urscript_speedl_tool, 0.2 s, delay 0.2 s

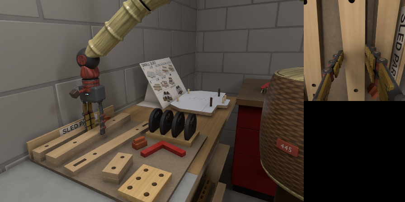R -236 334 730, -1 100 0, -89 -1 46, 50. Base. Camera 390, -1 29 96, 100 3 0

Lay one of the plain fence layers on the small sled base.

speedl(in_tool([-0.001, -0.001, 0.002, 0.00, 0.00, 0.00]), a=5)
rq_move(178)
set_base([0.000, 0.000, 0.00])
